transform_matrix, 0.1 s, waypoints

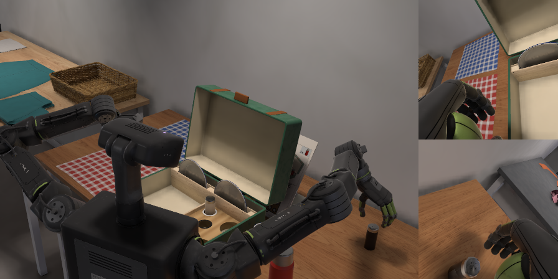R 589 -484 121, -1 1 -100, -5 -100 -1, 52, tips 15 13 124, 21 80 125, 4 80 125, -13 81 121, -28 83 109. L 411 282 236, -1 0 -100, -99 -13 1, 31, tips 15 -24 124, 21 -69 126, 4 -70 125, -12 -71 122, -28 -72 109. Base. Camera -748 -580 1021, 80 39 -46, 45 -89 1
right matrix: 0.999 -0.052 -0.013 0.589 -0.052 -0.999 0.008 -0.484 -0.013 -0.007 -1.000 0.121; gripper: 0.052; thumb: 0.015 0.013 0.124; index: 0.021 0.080 0.125; middle: 0.004 0.080 0.125; ring: -0.013 0.081 0.121; little: -0.028 0.083 0.109
left matrix: 0.128 -0.992 -0.008 0.411 -0.992 -0.128 -0.002 0.282 0.001 0.008 -1.000 0.236; gripper: 0.031; thumb: 0.015 -0.024 0.124; index: 0.021 -0.069 0.126; middle: 0.004 -0.070 0.125; ring: -0.012 -0.071 0.122; little: -0.028 -0.072 0.109
base: 0.000 0.000 0.000

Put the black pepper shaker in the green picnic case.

right matrix: 0.998 -0.061 -0.009 0.590 -0.061 -0.998 0.001 -0.485 -0.009 -0.001 -1.000 0.115; ring: -0.013 0.080 0.121
left matrix: 0.057 -0.998 -0.015 0.404 -0.998 -0.058 0.008 0.306 -0.009 0.014 -1.000 0.242; thumb: 0.015 -0.023 0.124; index: 0.021 -0.070 0.126
base: -0.001 0.000 0.000
